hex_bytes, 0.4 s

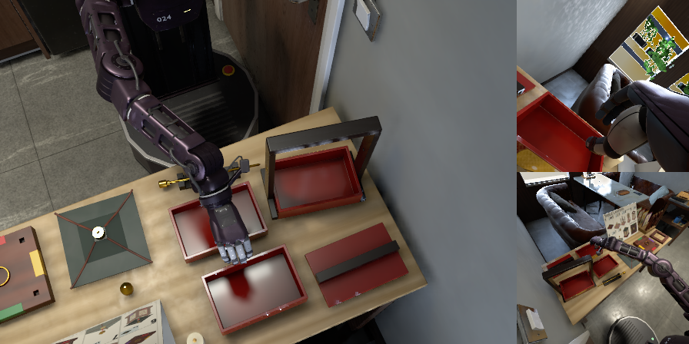R -37 1137 306, 14 94 -31, 38 -33 -86, 25, tips 12 21 105, 18 58 106, 3 58 105, -10 59 102, -23 61 92. Base. Camera 1301, 0 92 38, 100 0 0

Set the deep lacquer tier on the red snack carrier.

80575B9DA800800800B0D800800800800800800800800800800800800800800800800800800
